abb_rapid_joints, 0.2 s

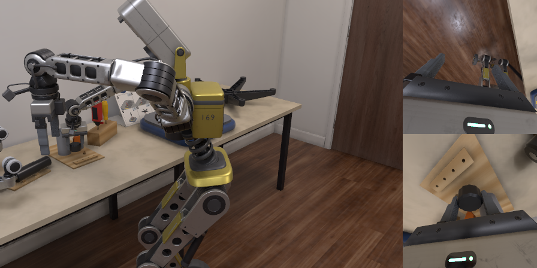R joints 72 55 -94 79 -110 71 -78, 490 -400 725, 6 -20 -98, 95 30 0, 51. L joints -13 127 24 95 126 -93 18, 388 382 1086, 0 0 -100, 0 -100 0, 110. Torso joints 339. Base. Camera 107 1427 1528, -10 -92 -38, -99 10 2
T_ROB_R: MoveAbsJ [71.8,55.4,-94.2,79.2,-109.6,71.4,-77.6], vmax, fine, tool0;
T_ROB_R: g_MoveTo 50.8;
T_ROB_L: MoveAbsJ [-13.4,126.6,24.1,95.0,126.0,-93.2,18.3], vmax, fine, tool0;
T_ROB_L: g_MoveTo 110.0;
Set_torso [338.7];
Set_base [0.0,0.0,0.0];

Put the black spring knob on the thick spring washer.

T_ROB_R: MoveAbsJ [72.1,63.9,-93.7,89.0,-110.1,73.7,-70.8], vmax, fine, tool0;
T_ROB_R: g_MoveTo 40.8;
T_ROB_L: MoveAbsJ [-13.3,126.6,24.1,95.0,126.0,-93.2,18.3], vmax, fine, tool0;
Set_base [0.0,0.1,0.0];
